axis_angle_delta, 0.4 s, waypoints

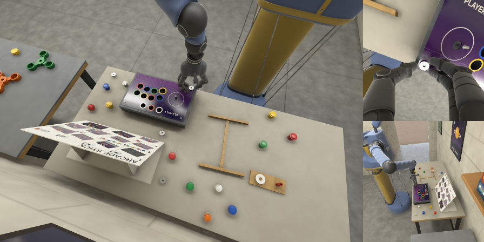R 514 -333 86, 0 -1 -100, 42 -91 1, 28, tips 0 -26 176, 15 24 178, -15 24 178. Base. Camera 971 -183 765, -36 -17 -92, -40 92 -1

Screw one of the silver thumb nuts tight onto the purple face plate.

position: -0.1 -0.1 -0.4; rotation: 0.02 0.01 1.00 26.4; gripper: 2.8; thumb: 0.0 0.0 0.0; index: 0.0 0.1 0.0; middle: 0.0 0.0 0.0
base: 0.0 0.0 0.0
